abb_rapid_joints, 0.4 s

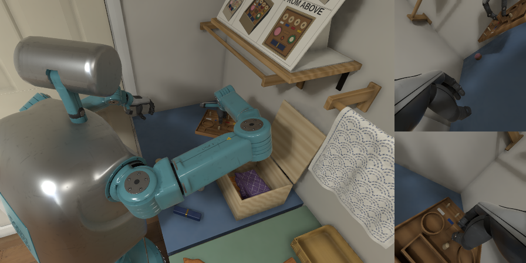R joints 114 30 -108 85 79 -46 37, 645 -104 144, 0 0 -100, 90 44 0, 5, tips 16 38 123, 19 58 125, 4 58 124. L joints 36 46 -29 137 24 -88 47, 493 221 104, 18 -2 -98, -98 6 -18, 28, tips 15 -25 124, 21 -68 125, 4 -68 125. Torso joints 207. Base. Camera -71 -524 807, 59 46 -67, 62 -78 2
T_ROB_R: MoveAbsJ [113.9,29.6,-108.2,85.3,79.1,-46.4,37.4], vmax, fine, tool0;
T_ROB_R: g_MoveTo 5.4;
T_ROB_R: Set_thumb [16.3,37.6,122.7];
T_ROB_R: Set_index [18.8,58.4,125.0];
T_ROB_R: Set_middle [3.7,57.7,123.6];
T_ROB_L: MoveAbsJ [36.4,46.3,-29.1,137.2,24.3,-88.4,47.3], vmax, fine, tool0;
T_ROB_L: g_MoveTo 27.6;
T_ROB_L: Set_thumb [14.9,-25.5,124.4];
T_ROB_L: Set_index [20.8,-68.0,125.2];
T_ROB_L: Set_middle [4.3,-68.1,125.4];
Set_torso [207.1];
Set_base [0.0,0.0,0.0];

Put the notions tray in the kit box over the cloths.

T_ROB_R: MoveAbsJ [117.1,30.2,-109.0,91.3,72.1,-53.0,55.1], vmax, fine, tool0;
T_ROB_R: g_MoveTo 0.0;
T_ROB_R: Set_thumb [20.4,67.7,107.7];
T_ROB_R: Set_index [20.0,33.9,113.4];
T_ROB_R: Set_middle [4.4,49.6,119.6];
T_ROB_L: g_MoveTo 27.5;
T_ROB_L: Set_thumb [15.0,-25.2,124.4];
T_ROB_L: Set_index [20.8,-68.1,125.1];
T_ROB_L: Set_middle [4.3,-68.0,125.4];
Set_base [-0.1,0.0,0.0];
